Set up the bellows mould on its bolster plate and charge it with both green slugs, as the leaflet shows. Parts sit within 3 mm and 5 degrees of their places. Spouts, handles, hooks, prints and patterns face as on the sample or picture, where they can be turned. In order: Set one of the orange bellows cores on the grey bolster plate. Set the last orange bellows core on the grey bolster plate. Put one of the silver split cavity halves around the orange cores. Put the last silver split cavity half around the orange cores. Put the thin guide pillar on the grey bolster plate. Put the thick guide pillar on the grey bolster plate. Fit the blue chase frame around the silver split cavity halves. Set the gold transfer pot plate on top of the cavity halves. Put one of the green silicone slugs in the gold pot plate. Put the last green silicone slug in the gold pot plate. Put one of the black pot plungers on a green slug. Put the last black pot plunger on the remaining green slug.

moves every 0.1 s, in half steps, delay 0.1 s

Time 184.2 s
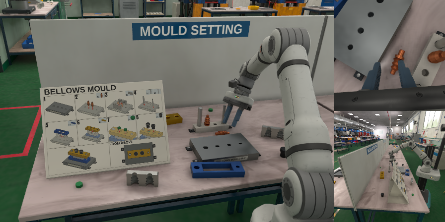C526 R565646512463585462429500570032e585550453

R501498504484528520500
R501498508486528522500
R503496508486530522500
R502498506488530521500
R502500506489528523500
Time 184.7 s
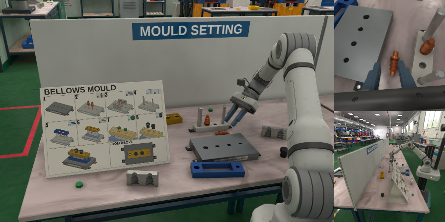C526 R565645514438571465450500587032e592554456

R503502508492524520500
R502506506493520517500
R499508504495514510500
R499504503498506505500
hold
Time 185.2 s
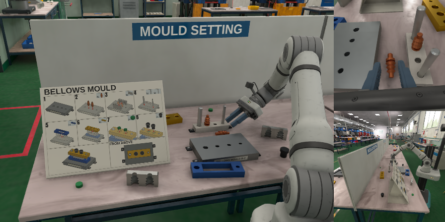C526 R566647515422557474469500595032e598557457

hold
R500506500
R500514500
R499528498
R499538498
